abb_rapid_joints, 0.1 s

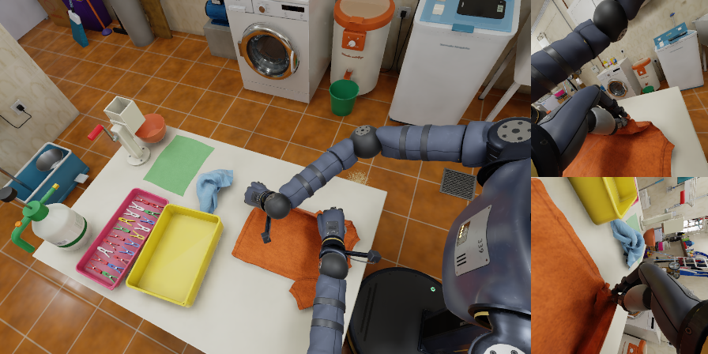R joints 67 9 -83 66 22 -87 49, 659 -92 936, 0 -53 -85, 100 2 -2, 0, tips 14 40 125, 22 52 126, 2 47 124, -13 47 122, -28 48 109. L joints 57 36 -89 116 46 -21 24, 394 -82 970, 0 -49 -87, -36 81 -46, 0, tips 15 -40 125, 22 -53 126, 5 -50 125, -13 -47 121, -28 -49 110. Torso joints 777. Base. Camera 357 332 1879, 29 -45 -84, -92 -36 -12
T_ROB_R: MoveAbsJ [67.3,8.6,-83.4,66.3,21.8,-86.9,49.1], vmax, fine, tool0;
T_ROB_R: g_MoveTo 0.0;
T_ROB_R: Set_thumb [14.4,40.5,124.8];
T_ROB_R: Set_index [22.1,52.3,126.3];
T_ROB_R: Set_middle [2.4,47.0,124.0];
T_ROB_R: Set_ring [-12.8,47.2,121.6];
T_ROB_R: Set_little [-27.9,48.5,109.4];
T_ROB_L: MoveAbsJ [57.0,36.2,-88.9,115.8,45.9,-20.7,24.2], vmax, fine, tool0;
T_ROB_L: g_MoveTo 0.0;
T_ROB_L: Set_thumb [15.1,-39.6,125.0];
T_ROB_L: Set_index [21.7,-52.6,126.3];
T_ROB_L: Set_middle [4.6,-50.3,125.2];
T_ROB_L: Set_ring [-12.8,-46.7,121.4];
T_ROB_L: Set_little [-28.0,-49.3,109.6];
Set_torso [777.4];
Set_base [0.0,0.0,0.0];

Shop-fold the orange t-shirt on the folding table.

T_ROB_R: MoveAbsJ [67.5,5.2,-85.3,62.6,20.4,-88.1,48.0], vmax, fine, tool0;
T_ROB_R: Set_thumb [19.6,77.5,104.8];
T_ROB_R: Set_index [18.0,27.9,115.0];
T_ROB_R: Set_middle [4.5,40.1,120.1];
T_ROB_L: MoveAbsJ [58.3,39.5,-93.6,114.4,49.2,-10.4,19.9], vmax, fine, tool0;
T_ROB_L: g_MoveTo 0.4;
T_ROB_L: Set_thumb [19.8,-76.7,105.4];
T_ROB_L: Set_index [18.5,-29.6,115.4];
T_ROB_L: Set_middle [4.8,-40.6,120.1];
T_ROB_L: Set_ring [-12.7,-46.5,121.3];
